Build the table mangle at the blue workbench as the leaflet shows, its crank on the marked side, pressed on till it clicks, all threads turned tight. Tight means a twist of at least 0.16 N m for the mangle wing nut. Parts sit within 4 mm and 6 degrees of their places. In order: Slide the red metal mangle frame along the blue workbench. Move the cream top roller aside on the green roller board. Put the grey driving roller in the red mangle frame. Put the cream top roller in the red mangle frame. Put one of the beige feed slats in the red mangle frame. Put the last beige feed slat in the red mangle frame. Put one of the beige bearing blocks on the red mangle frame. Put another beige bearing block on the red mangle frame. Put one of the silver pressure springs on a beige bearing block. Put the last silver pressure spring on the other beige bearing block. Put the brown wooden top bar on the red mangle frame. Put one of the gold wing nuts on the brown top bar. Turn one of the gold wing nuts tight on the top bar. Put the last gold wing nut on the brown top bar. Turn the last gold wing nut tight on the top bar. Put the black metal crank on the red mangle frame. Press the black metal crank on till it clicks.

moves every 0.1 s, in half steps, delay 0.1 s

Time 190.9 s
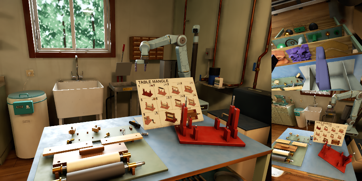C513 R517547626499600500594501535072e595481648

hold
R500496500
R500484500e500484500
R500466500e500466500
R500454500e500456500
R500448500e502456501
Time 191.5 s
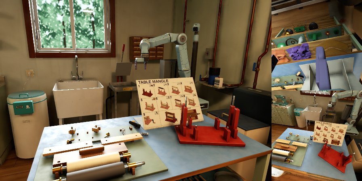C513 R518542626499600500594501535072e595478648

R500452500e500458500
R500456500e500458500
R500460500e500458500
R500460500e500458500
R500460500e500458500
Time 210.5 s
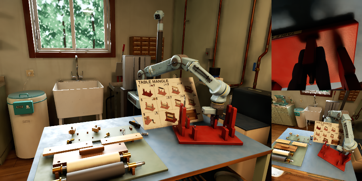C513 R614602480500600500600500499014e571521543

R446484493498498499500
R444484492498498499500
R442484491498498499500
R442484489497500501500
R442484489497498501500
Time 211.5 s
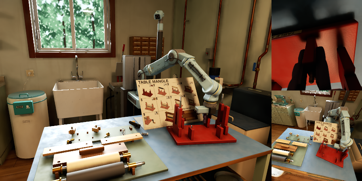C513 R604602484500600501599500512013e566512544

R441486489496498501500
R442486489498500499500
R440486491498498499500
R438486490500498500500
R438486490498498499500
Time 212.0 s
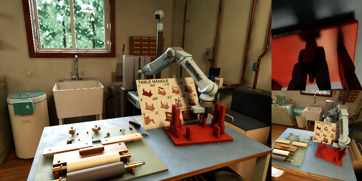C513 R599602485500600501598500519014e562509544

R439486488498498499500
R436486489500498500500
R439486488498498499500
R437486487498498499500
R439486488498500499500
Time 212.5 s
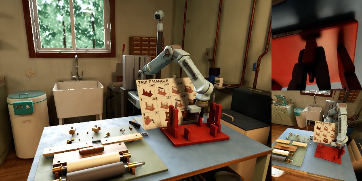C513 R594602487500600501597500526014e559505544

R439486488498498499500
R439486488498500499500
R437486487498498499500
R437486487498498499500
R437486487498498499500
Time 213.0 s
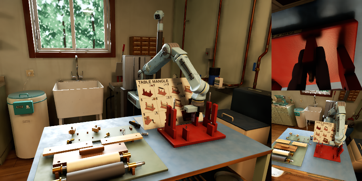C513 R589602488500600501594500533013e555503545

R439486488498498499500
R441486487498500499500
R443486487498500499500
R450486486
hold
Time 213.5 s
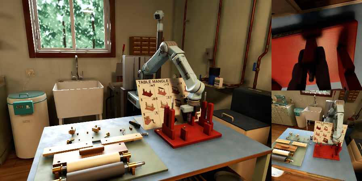C513 R583602489499600501591500541014e552500545

hold
hold
R486494491498504499500e487498496
R501498498500500500514
R502500501
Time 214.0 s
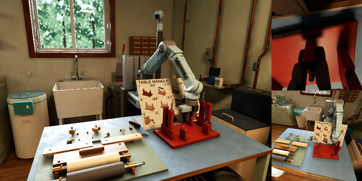C513 R581602490499600501591500542014e550500544

R502500501500502500500
R500500500
hold
R502500501
R504496501
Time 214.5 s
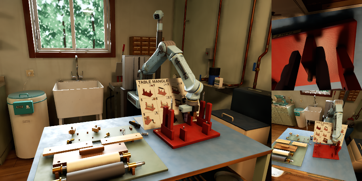C513 R582602490499600501591500542028e550500544

R504484501
R502468501
R500454500
R501444498500500500533
R501438498
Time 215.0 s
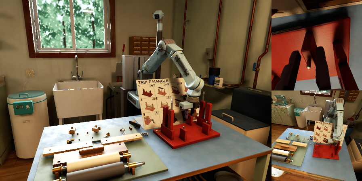C513 R582596490499600501591500542028e550497546

R500438500
R500444500
R500458500
R502478501
hold
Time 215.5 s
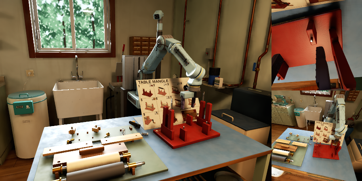C513 R582581490499600501591500542061e548490551

R500500500
hold
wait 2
B500498500
B500493500
B500485500
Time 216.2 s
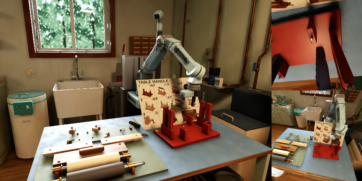C513 R582580490499600501591500542061e548490552

B500477500
B500470500
B500463500
B500456500
B501450500
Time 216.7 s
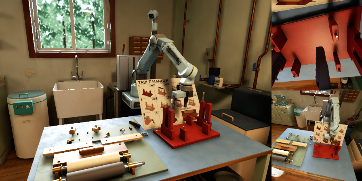C513 R568580485499600501591501542061e535490547

B501446500
B500442500
B500437501
B500435501
B500432500
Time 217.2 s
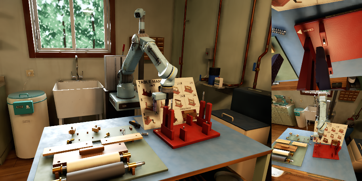C513 R538580474499600501591500542061e507490537

B501431500
B501432500
B500432500
B500434500
B500435501
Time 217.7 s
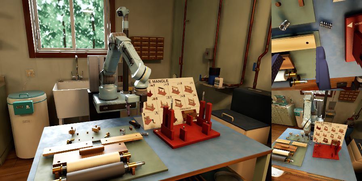C513 R503580461499600501591500542061e472490523

B500439501
B500443500
B500448500
B501453500
B501458500
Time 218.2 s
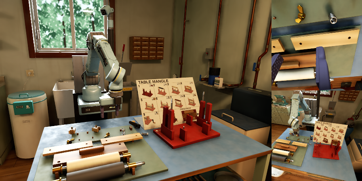C513 R474580450499600501591500542061e442490512

B500466500
B499473500
B500480500
B501488500
hold
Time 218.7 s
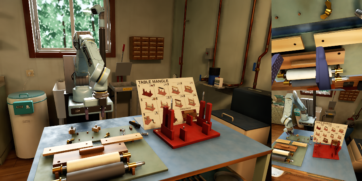C513 R459580444499600501591500542061e425490506

hold
hold
hold
hold
hold
R499500496
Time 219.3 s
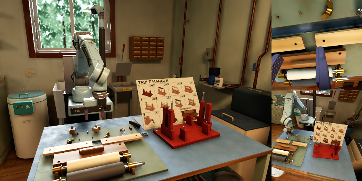C513 R459580444499600501591500542061e424490506

R498500474
R498500449500496500500
R495502437496480499500
R495502439491460497500
R496500442489444496500
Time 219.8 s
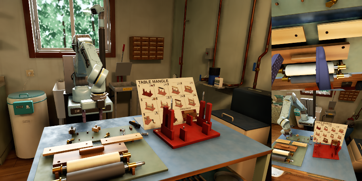C513 R459580435499600500588501548061e424495501

R495500444486438498500
R497500446485436499500
R496500448485438501500
R496504448485438501500
R497504446482436503500
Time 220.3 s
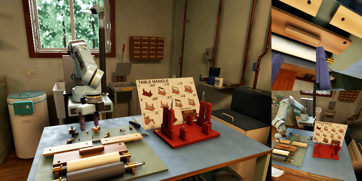C513 R458580420504599489549508587061e420503494

R497504446482436504500
R498506449483438507500
R499510451482438509500
R501516454480440508500
R501532460485454508500
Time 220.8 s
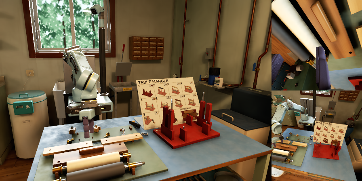C513 R457581406508597477492524597061e416512488

R499548470490470505500
R501554484495484503500
R499546496
R500528500
hold
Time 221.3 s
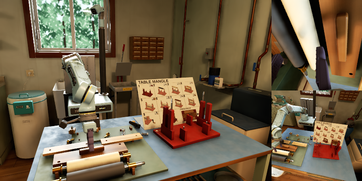C513 R457593399511595472466530589061e416521483

hold
hold
R505516497499500502492
R511530493497502501500
R513536492
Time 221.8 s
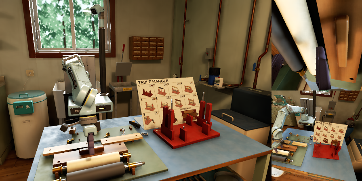C513 R458596399510595471467531589056e416523483

R511532493
R506528494
R504526493499500502500
R503520492
R503518492
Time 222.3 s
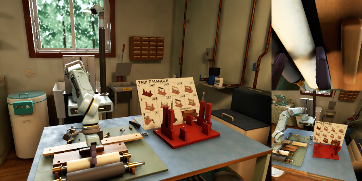C513 R460604397509595470467531589053e420530481

hold
hold
hold
R500500500500500500460
R500502500500500500460
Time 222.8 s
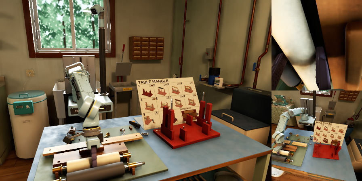C513 R460606396509595470467531589053e420533481

R500500500500500500460
R500500500500500500460
R500500500500500500490
R500500500500500500490
R500500500500500500490
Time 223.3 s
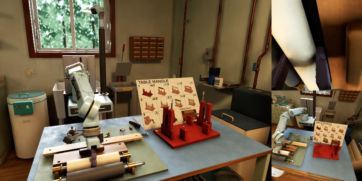C513 R460606396509595470467531589043e420533481

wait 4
R500482500
R500462500
R500436500
R499426504
R492438523
R484460547503500499500
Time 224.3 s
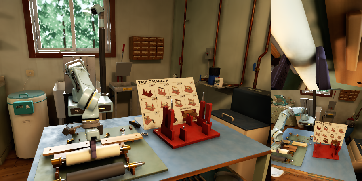C513 R460595396509595470467531589043e420527482

R475478570
R470492583504500499500
R470504589
R472516585504500501500
R476530566504500501500
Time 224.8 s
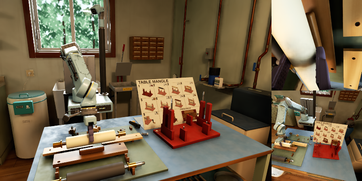C513 R454591415510596473467529590043e411505490

R485534539504498501500
R495526515
hold
hold
hold
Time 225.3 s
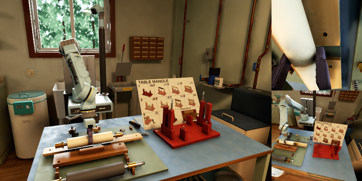C513 R450599425509597476466525590043e410501492

hold
hold
R498498499498502499500
R496500499497502501500
R498504499
R500510500
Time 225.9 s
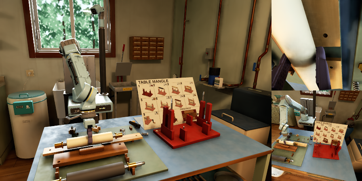C513 R450599424508597475466526591043e410501492

R500514500
R498512499
R500506500
hold
hold
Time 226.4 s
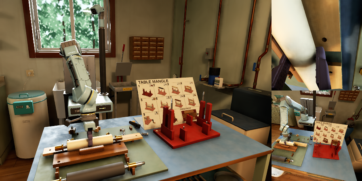C513 R450602424508596475466526590043e411503491

R500504500502502501510
R500504500502502501509
hold
hold
R499500502
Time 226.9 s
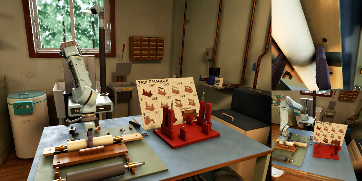C513 R450602424508597475467526591052e411504491

R499502504
R498498506
R497484508e489488507
R497466508500500500509
R496450505498500499500
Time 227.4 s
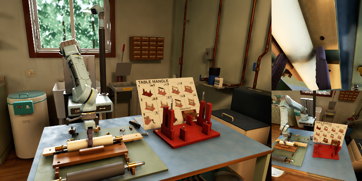C513 R450600425508597475467526591052e410502492

R503440499494498498500
R509444473489498496500
R518454441483500494500
R526472410477500492500
R532486391473500491500
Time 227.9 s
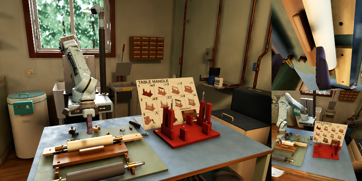C513 R452586417511593466468536587061e409497495

R535504383470500488500
R533520387470500488500
R525544411472500491500
R518560439475500492500
R513560462480498491500
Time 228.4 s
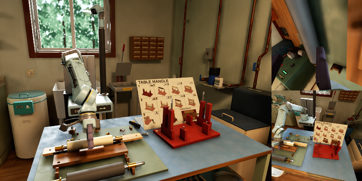C513 R461591390520580444472559575061e415516486

R505548478485498493500
R503528491491500497500
hold
hold
hold
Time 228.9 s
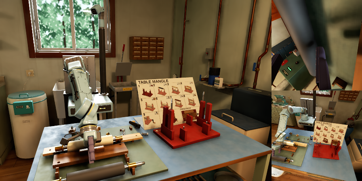C513 R462600386523574437474567570061e418524483

R503502499500500500492
R511510491
R522520484
R525524481
R523522482
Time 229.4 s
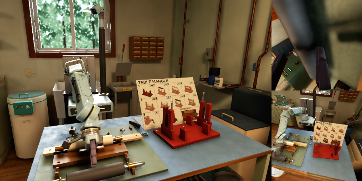C513 R465603384523574437474567570053e420528482

R515520482
R510520482
R506516483
R504512487
R503506491
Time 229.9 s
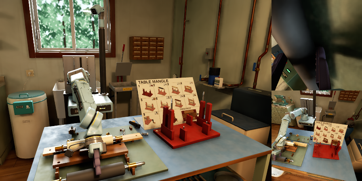C513 R468608379523574437474567570053e422540480

hold
R501500496500500500460
R501500496500500500460
R501500496500500500460
R501500496498500499460
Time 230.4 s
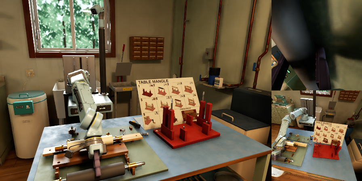C513 R468608379523575438474566570044e423542480

R501500496498500499490
R501500496500500500490
R501500496500500500490
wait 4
R501482496
R501462496
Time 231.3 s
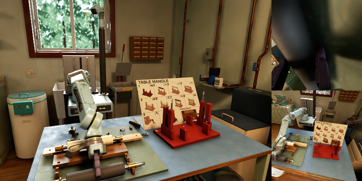C513 R468608379523575438474566570043e423543480

R501436496
R500422500499502496500
R503414503502512488500
R506416508507524479500
R511414512512536470500
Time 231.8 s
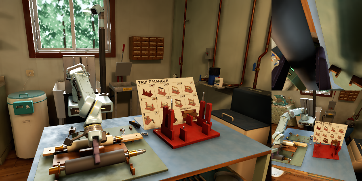C513 R469593379523575438480566572043e422533481

R513410513514544465500
R515406513513548460500
R516406516516550459500
R516408516516550459500
R518408516515550461500
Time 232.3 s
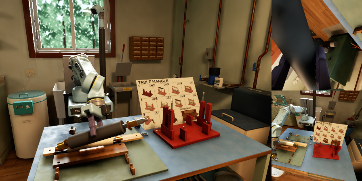C513 R472570382523576439533553578043e424520486

R524414523515548461500
R530418529515548461500
R539428540515550461500
R549438550517552461500
R556456559516550463500
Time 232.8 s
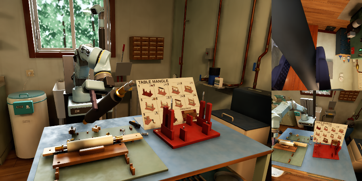C513 R479548390524576440581518556043e430510493

R561470562517550461500
R563484565517550461500
R563492565516552463500
R565496566516552463500e536472544
R564496568517550461500e537474542
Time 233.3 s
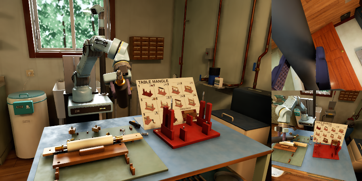C513 R496541407524578442597478511043e440499505

R564496568517552461500e542480545
R567496566517552461500
R565498566518552464500
R563498565518552464500
R563496565516550463500
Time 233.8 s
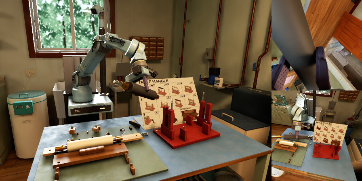C513 R513541425525579443575448460043e451495518

R559496564516548465500
R550496552514540471500
R536496537511528480500
R517496518506516489500
R504496508
